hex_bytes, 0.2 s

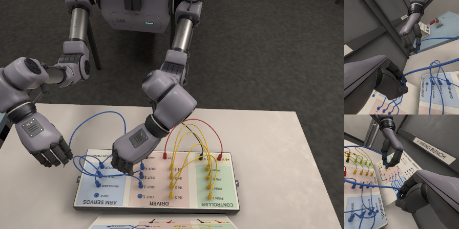R -266 584 300, 19 97 -16, 70 -25 -66, 5, tips 15 36 124, 21 56 126, 5 55 125, -11 49 122, -29 51 110. L -102 585 285, -21 97 -12, 81 24 54, 6, tips 15 -34 124, 21 -55 125, 5 -55 125, -11 -50 122, -29 -52 109. Base. Camera 839, 3 79 61, 100 -4 0

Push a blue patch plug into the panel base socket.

80B8457ED819867853FFF8008008008008008008008008008008008008008008007C57EC7ED7D1853793FFF800800800800800800800800800800800800800800800800800800
